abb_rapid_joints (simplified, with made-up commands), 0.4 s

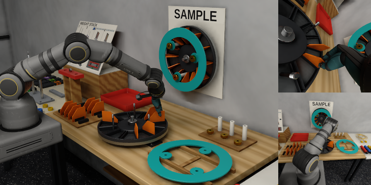R joints 42 57 19 69 28 44 -107, 585 -192 881, 16 -13 -98, 63 78 0, 2, tips 13 30 105, 18 44 106, 4 46 105. Torso joints 576. Base. Camera -351 -1185 1430, 61 73 -31, 76 -65 -4
MoveAbsJ [42.2,57.1,19.5,69.4,28.3,43.9,-107.2], v10, fine, tool0;
g_MoveTo 1.8;
Set_thumb [12.6,30.2,104.7];
Set_index [17.7,43.9,106.0];
Set_middle [3.7,45.5,105.3];
Set_torso [575.8];
Set_base [0.0,0.0,0.0];

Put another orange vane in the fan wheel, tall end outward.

MoveAbsJ [42.2,57.0,19.4,69.4,28.3,43.9,-107.2], v10, fine, tool0;
g_MoveTo 8.8;
Set_thumb [13.4,26.1,104.8];
Set_index [17.7,47.8,106.2];
Set_middle [3.7,48.6,105.3];
Set_base [-0.2,0.0,0.0];
